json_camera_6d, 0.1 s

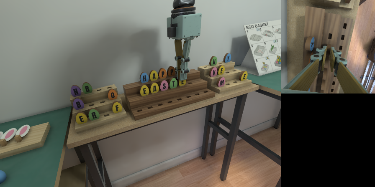R 189 -87 647, 11 89 45, 32 39 -86, 10. Base. Camera 1144, -11 -89 -44
{"arm": {"position": [0.189, -0.087, 0.647], "rotation": [0.940, -0.241, 0.242, 0.322, 0.393, -0.861], "gripper": 0.010}, "base": [0.000, 0.000, 0.000]}

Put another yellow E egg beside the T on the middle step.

{"arm": {"position": [0.189, -0.086, 0.647], "rotation": [0.940, -0.241, 0.242, 0.322, 0.394, -0.861], "gripper": 0.021}, "base": [0.000, 0.000, 0.000]}
